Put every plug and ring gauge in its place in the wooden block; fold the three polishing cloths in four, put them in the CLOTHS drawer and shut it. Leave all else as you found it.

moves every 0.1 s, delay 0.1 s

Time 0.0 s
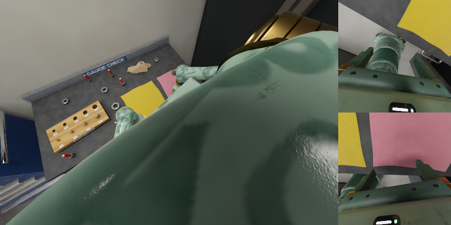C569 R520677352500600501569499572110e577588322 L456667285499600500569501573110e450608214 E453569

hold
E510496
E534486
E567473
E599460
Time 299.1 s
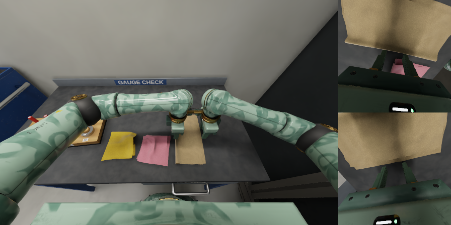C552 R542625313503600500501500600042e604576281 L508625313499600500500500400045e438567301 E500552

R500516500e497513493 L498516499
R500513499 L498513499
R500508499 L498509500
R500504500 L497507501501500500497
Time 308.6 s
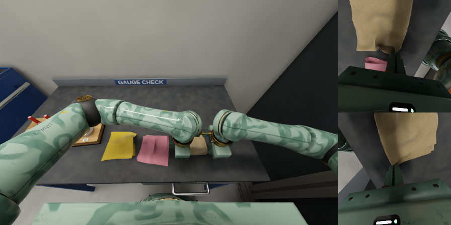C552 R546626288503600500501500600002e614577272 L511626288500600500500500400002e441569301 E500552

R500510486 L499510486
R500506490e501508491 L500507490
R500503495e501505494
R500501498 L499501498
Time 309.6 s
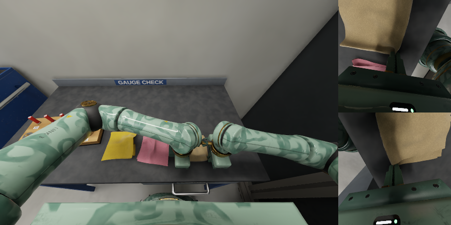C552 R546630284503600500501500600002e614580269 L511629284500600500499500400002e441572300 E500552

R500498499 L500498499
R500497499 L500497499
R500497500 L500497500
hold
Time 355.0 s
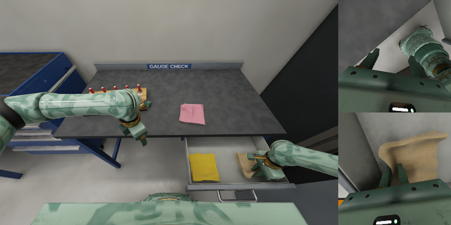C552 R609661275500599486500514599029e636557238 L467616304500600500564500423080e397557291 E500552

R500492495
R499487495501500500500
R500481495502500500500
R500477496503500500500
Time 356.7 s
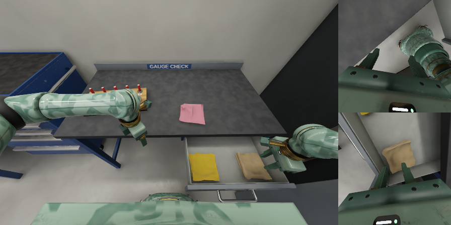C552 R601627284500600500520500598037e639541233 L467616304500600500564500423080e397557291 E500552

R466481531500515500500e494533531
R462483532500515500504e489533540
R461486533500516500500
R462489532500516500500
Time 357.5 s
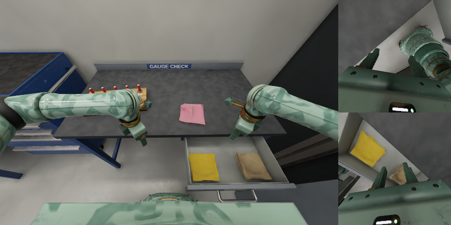C552 R569616311501600500563500578044e624563268 L467616304500600500564501423080e397557291 E500552

R466496525501516498500
R466496524501516498500
R466497524501516499500
R466497524501515499503
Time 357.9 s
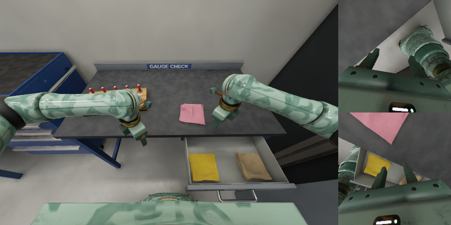C552 R554614322503600500580497560044e610563284 L467616304500600500564500423080e397557291 E500552

R468498523501515499500
R469498522501516499503
R471499523502516499500
R473500522502515499500
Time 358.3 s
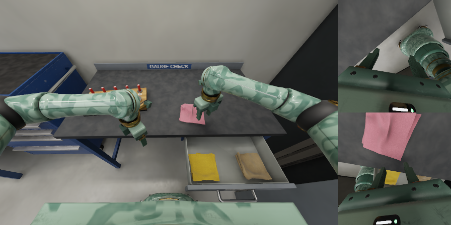C552 R540614333505600499592495539048e595562294 L467616304500600500564500423080e397557291 E500552

R474503522502515499500e467501514
R475505522502515498500e465503512
R477508521502515498500
R479509520502515498500
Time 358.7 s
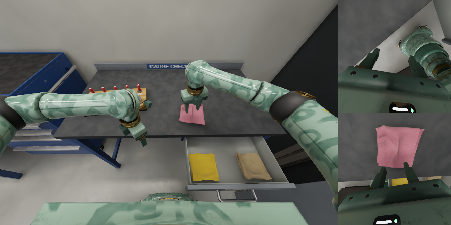C552 R529615343508600499598492516048e580562300 L467616304500600500564500423080e397557291 E500552

R484508515502512499500
R489506510502508499500
R495503505501504500500
hold
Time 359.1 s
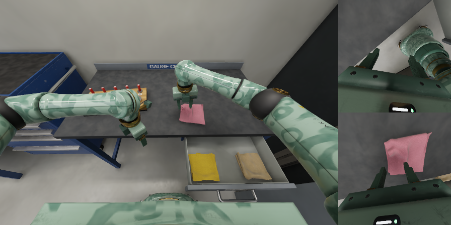C552 R522618348511599500599489501048e571562302 L467616304500600500564500423080e397557291 E500552

hold
hold
hold
R500503500500502500500
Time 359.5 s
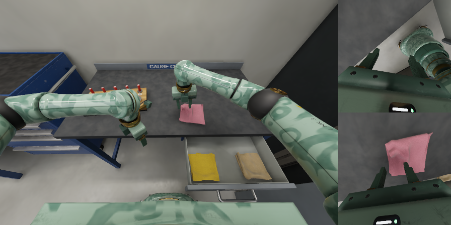C552 R522619349510599500599490499048e571562302 L467616304500600500564500423080e397557291 E500552

R501508500500504500500
R502512499500505500500
R502513499500506500500
R501514500500506500500
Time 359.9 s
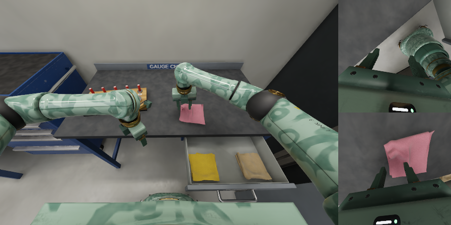C552 R523623349510599499599489493048e571564301 L467616304500600500564500423080e397557291 E500552

R500514500500505500500
R500515499
R500514499
R500510499501500500500
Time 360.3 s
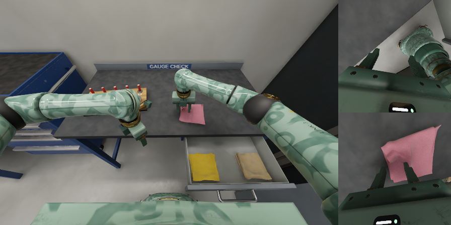C552 R523629349510599498599489487048e569567301 L467616304500600500564500423080e397557291 E500552

R500507499
hold
R501501500
hold
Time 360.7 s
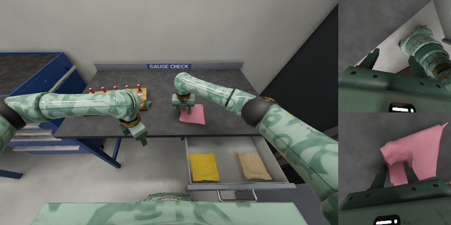C552 R523632349510599499599490487048e569568300 L467616304500600500564500423080e397558291 E500552

hold
R502501500500500500493
R504501500500500499487
R504501499
R505501499500500500490
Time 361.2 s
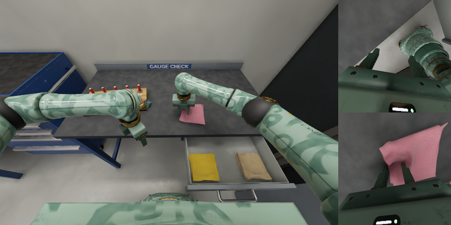C552 R524632349510599499599490488036e570568300 L467616304500600500564500423080e397557291 E500552

R506501499500500500490
R505501499500500499495
R504501499
R504501499500500500493
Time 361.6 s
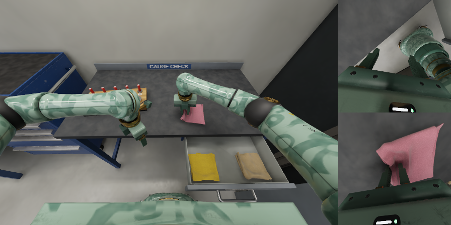C552 R525632349511599499599489488021e571569300 L467616304500600500564500423080e397557291 E500552

R505501499
R504501499500500500494
R505501499
R505502499
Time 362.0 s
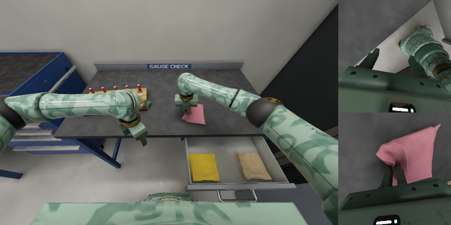C552 R527632348510599499599490488012e573569299 L467616304500600500564500423080e397558291 E500552

hold
R503501500
R503502500500501500490
hold
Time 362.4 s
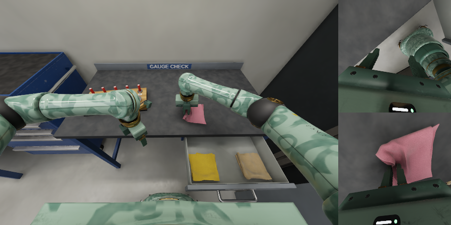C552 R527632348510599499599490488011e573569299 L467616304500600500564500423080e397558291 E500552

R502501499499500500495
R502501499499500499495
R502501499500500499495
hold
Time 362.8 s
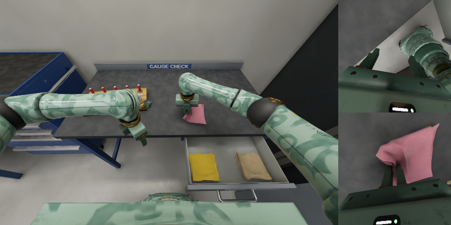C552 R528632348510599499599489487011e573569299 L467616304500600500564500423080e397557291 E500552

hold
hold
hold
R501498499500500501500
R502494499
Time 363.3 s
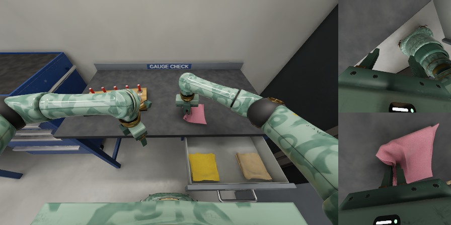C552 R528632348510600499599490487010e574569299 L467616304500600500564500423080e397557291 E500552

R502489499500500502500
R502486499500500503500
R503486500501500503500
R503487500501500503500
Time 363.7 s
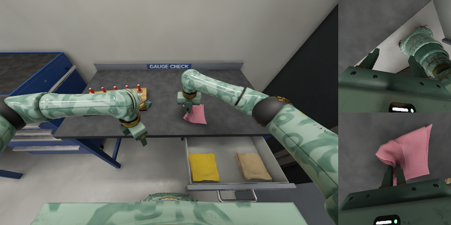C552 R528627348507600499599493487010e577567299 L467616304500600500564500423080e397557291 E500552

R503487499500500504500
R504487499500500504500
R504490499500500503500
R502493499
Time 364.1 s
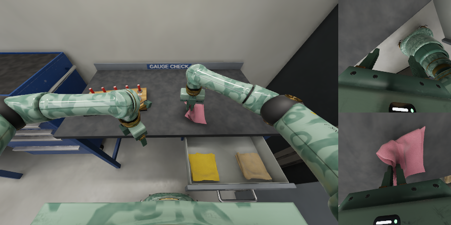C552 R530622348501600500599499487010e582565299 L467616304500600500564500423080e397557291 E500552

R501496500
hold
hold
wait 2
R503486499500499500500
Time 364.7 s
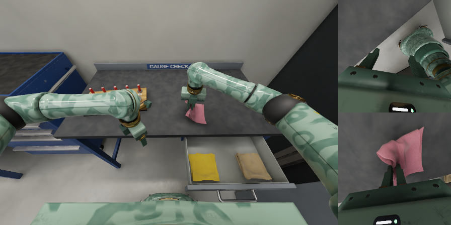C552 R530620348501600500599499487010e583564299 L467616304500600500564500423080e397557291 E500552

R507473499500497500500
R511469498500495500500
R513470497500493500500
R513476496499490500500
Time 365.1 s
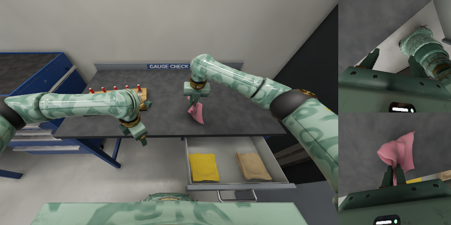C552 R533611348500600501600500492010e586559299 L467616304500600500564500423080e397557291 E500552

R513484495499487500500
R514488494500485500500
R514490493500485500500
R514493492499485500500
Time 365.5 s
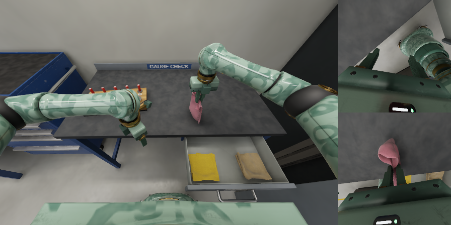C552 R540603345500600501599500513010e594555297 L467616304500600500564500423080e397557291 E500552

R514495491499485499500
R514496490500486499500
R514497491500486500500
R515499490500485500500
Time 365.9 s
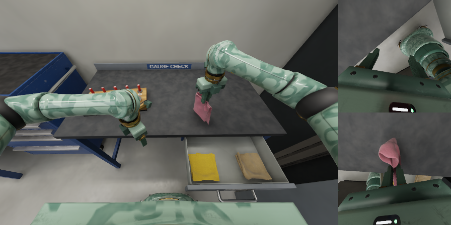C552 R546600341500600500594500535010e600555294 L467616304500600500564500423080e397557291 E500552

R516500489500485500500e515507489
R517500488499485500500
R518500488499486500500
R518500487500486500500
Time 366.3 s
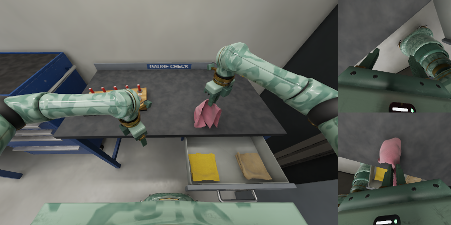C552 R552600337500600500584500554009e605557290 L467616304500600500564500423080e397557291 E500552

R517501486500485500500
R517501486500485500500
R517500485500486500500
R516500484499486499500
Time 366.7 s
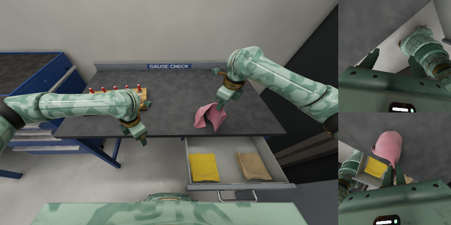C552 R560601331500600501570500572009e613558283 L467616304500600500564500423080e397557291 E500552

R515501483499485499500
R514501482500485500500
R514502481500485500500
R514504480499485500500
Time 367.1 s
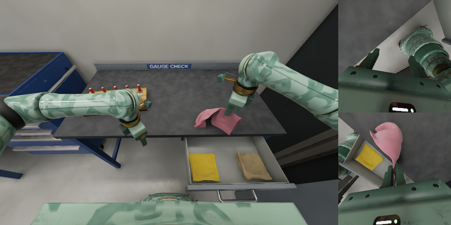C552 R567601323500600501549499587009e621559274 L467616304500600500564500423080e397557291 E500552

R513505479499486500500
R513507478500486500500e513505478
R513509478500485500500
R511511479500485500500
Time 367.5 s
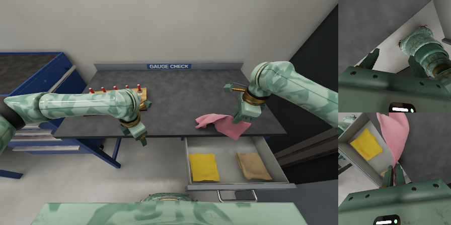C552 R573604313500600500528500596008e627560264 L467616304500600500564500423080e397557291 E500552

R509514481499486500500
R506523484499489500500
R504533487500491500500
R503540492500494500500
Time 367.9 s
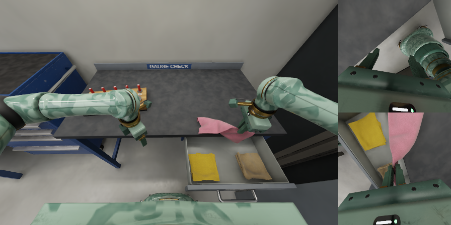C552 R577613306500600500509500600008e630563256 L467616304500600500564500423080e397557291 E500552

R502541497500497500500
R500534501
R499523502
R500511501
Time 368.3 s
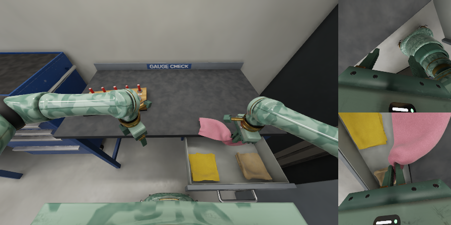C552 R577629305500600499504501600008e628570254 L467616304500600500564500423080e397557291 E500552

hold
hold
hold
L508498503500504500497
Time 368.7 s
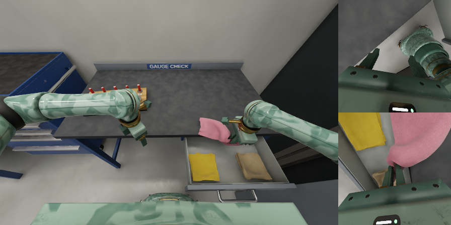C552 R578631305500600500504500600008e628570254 L467616304500600500564500423080e397557291 E500552

L518497506500508500500
L526496509500511500493e524504513
L531496511500514500490
L533496510500515499500
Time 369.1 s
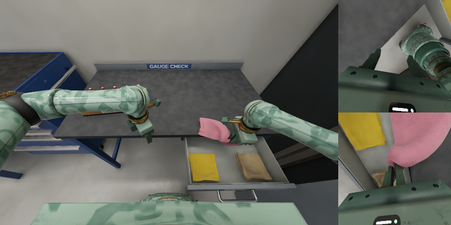C552 R578631305500600500504500600008e628570254 L478615308500600500550500413067e407559297 E500552

L533497510500515499496
L533497510501515500500
L534497509501515500496
L534498508500515499500
